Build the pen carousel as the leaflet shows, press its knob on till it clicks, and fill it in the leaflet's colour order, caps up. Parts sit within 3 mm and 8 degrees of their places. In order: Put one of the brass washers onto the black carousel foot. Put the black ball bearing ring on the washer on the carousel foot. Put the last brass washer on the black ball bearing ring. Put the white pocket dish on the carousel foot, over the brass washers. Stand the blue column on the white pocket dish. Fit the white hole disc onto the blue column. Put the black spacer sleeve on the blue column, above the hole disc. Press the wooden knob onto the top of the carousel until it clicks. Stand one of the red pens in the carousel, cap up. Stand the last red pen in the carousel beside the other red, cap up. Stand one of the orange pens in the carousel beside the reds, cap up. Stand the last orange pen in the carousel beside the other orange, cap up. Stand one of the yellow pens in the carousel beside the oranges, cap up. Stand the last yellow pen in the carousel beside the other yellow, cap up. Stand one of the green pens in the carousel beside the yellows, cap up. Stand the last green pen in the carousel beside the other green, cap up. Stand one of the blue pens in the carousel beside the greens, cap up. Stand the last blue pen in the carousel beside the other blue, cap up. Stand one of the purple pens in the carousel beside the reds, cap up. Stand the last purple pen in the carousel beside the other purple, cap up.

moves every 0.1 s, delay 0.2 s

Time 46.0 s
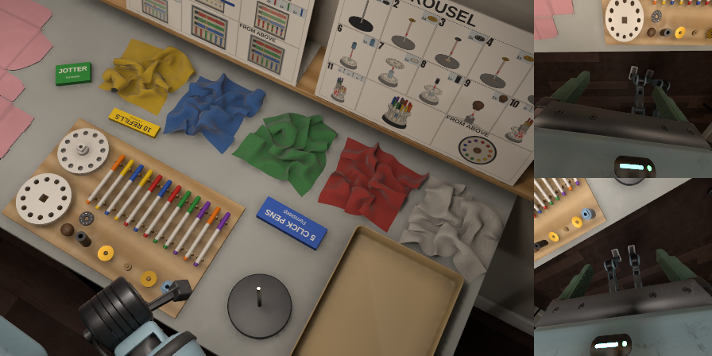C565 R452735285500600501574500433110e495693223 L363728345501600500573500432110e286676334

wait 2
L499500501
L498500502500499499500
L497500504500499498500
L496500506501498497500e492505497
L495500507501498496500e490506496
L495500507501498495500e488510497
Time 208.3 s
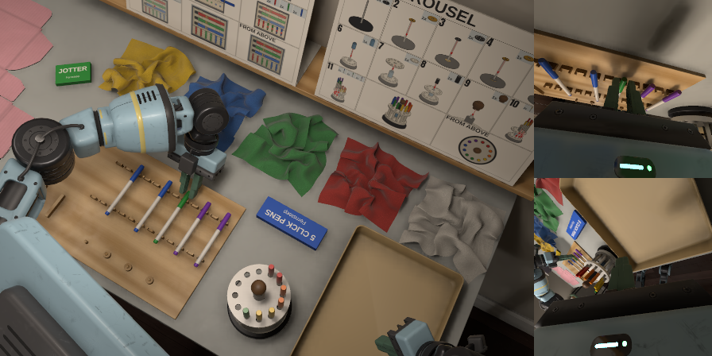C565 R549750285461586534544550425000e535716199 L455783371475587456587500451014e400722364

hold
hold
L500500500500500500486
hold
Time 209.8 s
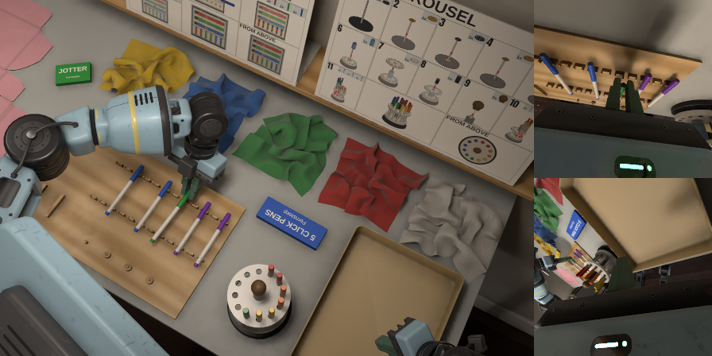C565 R549750285461586534544550425000e535716199 L457778368476591465582500443010e397718365

L511476476511519487500
L512475476511519485500
L512476476510520484500
L512476476509520484500
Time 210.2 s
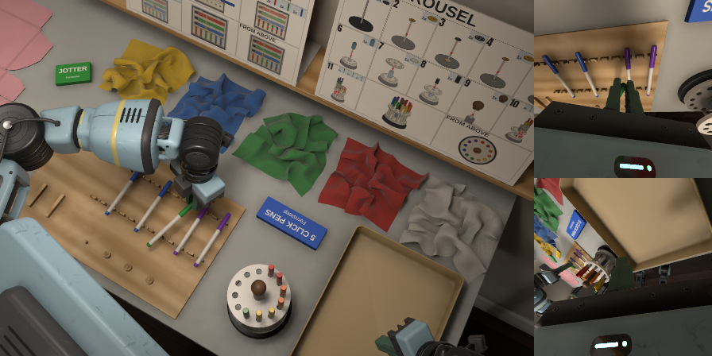C565 R549750285461586534544550425000e535716200 L462767358487599489563500423010e393710365

L512476476507519484500
L512475476506519483500
L512476476505519482500
L512476475503519482500e487494500
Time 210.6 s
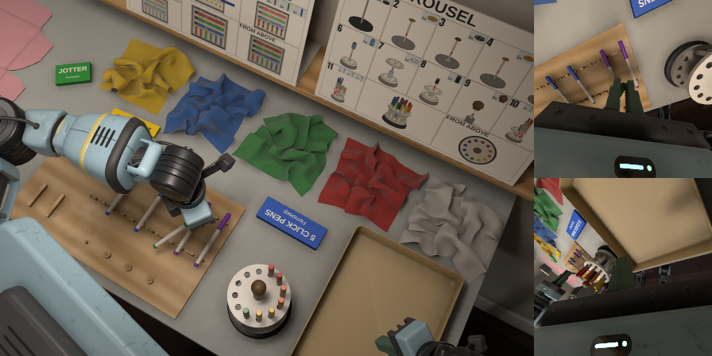C565 R549750285461586534544550425000e535716200 L467756347510599504538500407010e388706365

L512476475502519482500
L512475475501520482500
L512475475499520482500
L512476475498520482500
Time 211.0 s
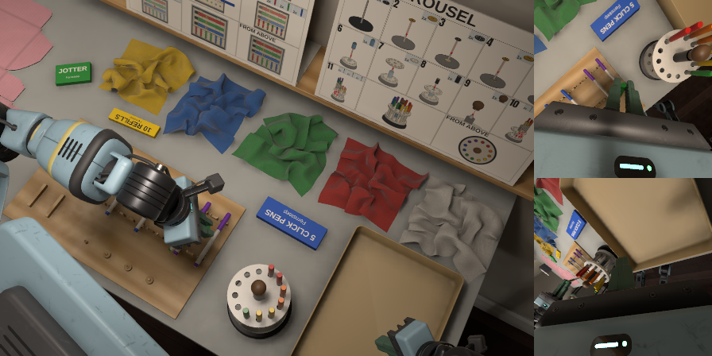C565 R549750285461586534544550425000e535716200 L472746336538592504510500400010e382704366

L512476474497519482500
L512476474495519482500
L512477473494520482500
L514484469492520482500e499511501
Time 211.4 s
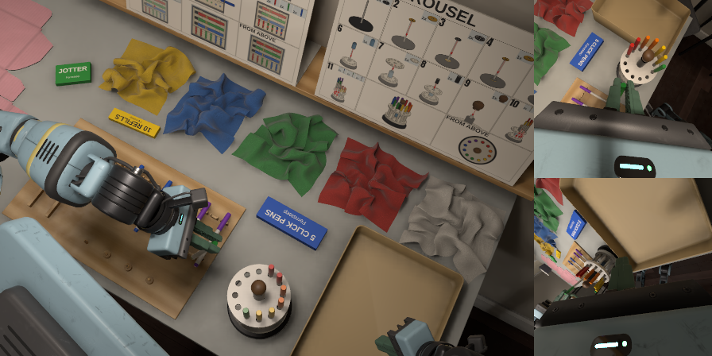C565 R549750285461586534544550425000e535716200 L478735325560579488480500402010e378707366

L516492464491519484500
L514499466493515487500
L511503474494511491500
L506502486
